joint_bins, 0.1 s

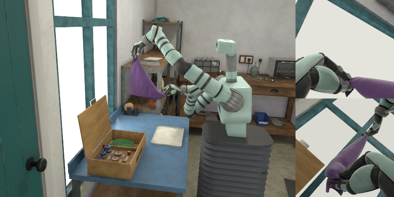R joints 47 7 -43 136 7 -110 77, 446 19 322, 76 20 -61, 61 9 79, 0, tips 13 34 105, 18 42 105, 5 36 104. L joints 125 31 -58 44 102 -97 36, 635 32 551, 30 17 -94, -84 51 -18, 0, tips 11 -36 105, 19 -40 105, 2 -38 105. Torso joints 242. Base. Camera 291 1589 758, 16 -95 -28, -98 -17 3

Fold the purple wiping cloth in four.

128 128 128 128 128 128 128 0 128 128 128 128 128 128 128 128 128 128 128 128 128 128 128 128 0 128 128 128 128 128 128 128 128 128 128 128 128 128
